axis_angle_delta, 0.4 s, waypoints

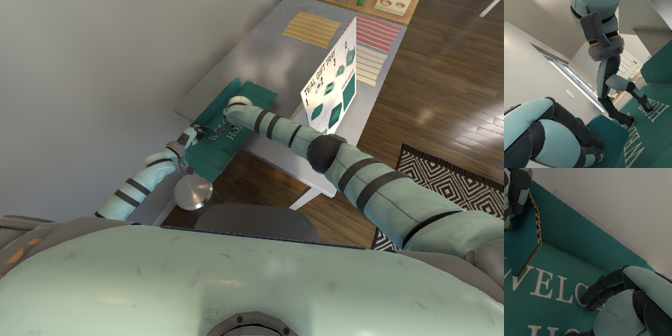R 520 144 815, 0 1 -100, 86 51 1, 36, tips 12 15 105, 18 64 106, 3 64 105. L 446 240 846, 63 -25 -74, -68 29 -67, 0, tips 13 -34 105, 18 -42 105, 3 -40 105. Base. Head 6 63. Camera 88 7 1400, 39 4 -92, 10 -100 -1

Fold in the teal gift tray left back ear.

right position: 0.0 -0.1 -0.9; rotation: -0.42 0.28 -0.86 0.4; gripper: 3.7; thumb: 0.4 0.0 0.0; index: -0.1 0.1 0.0; middle: 0.0 0.1 0.0
left position: 1.6 -0.3 -0.1; rotation: -0.01 0.99 -0.13 0.1; thumb: 0.1 -0.4 -0.1; index: 0.0 0.3 0.0; middle: 0.0 -0.1 0.0
base: 0.0 0.0 0.0
